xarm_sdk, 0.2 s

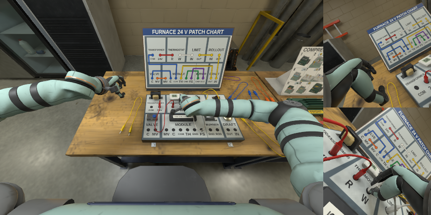R 501 -117 64, 19 -4 -98, 98 0 19, 3, tips 13 32 103, 20 47 105, 5 47 105. L 478 171 208, 17 -35 -92, -99 -6 -16, 23, tips 13 -15 91, 13 -64 92, 5 -36 62. Base. Head 0 49. Camera 115 1 571, 59 0 -81, 0 -100 0
right.set_servo_cartesian([501.3, -117.2, 64.2, 169.1, 2.3, 89.6])
right.set_gripper_position(29)
right.move_thumb(12.8, 31.7, 103.4)
right.move_index(20.2, 47.3, 104.9)
right.move_middle(5.0, 46.8, 104.8)
left.set_servo_cartesian([477.7, 171.4, 207.7, -170.1, -21.0, -90.2])
left.set_gripper_position(239)
left.move_thumb(13.5, -14.9, 90.8)
left.move_index(13.4, -64.0, 91.5)
left.move_middle(5.4, -36.2, 62.5)
base.move(0.0, 0.0, 0.0)
head.move(0.0, 48.8)

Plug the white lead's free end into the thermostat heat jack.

right.set_servo_cartesian([503.1, -118.1, 57.5, 169.4, 2.3, 89.5])
right.set_gripper_position(0)
right.move_thumb(14.7, 45.2, 98.6)
right.move_index(18.7, 40.4, 102.3)
right.move_middle(4.8, 39.5, 101.9)
left.set_servo_cartesian([479.2, 171.2, 207.5, -170.1, -21.0, -90.2])
left.set_gripper_position(243)
left.move_thumb(12.7, -14.4, 90.8)
left.move_index(13.0, -64.1, 91.5)
left.move_middle(5.4, -36.2, 62.6)
base.move(0.1, 0.0, 0.0)
head.move(0.1, 48.7)
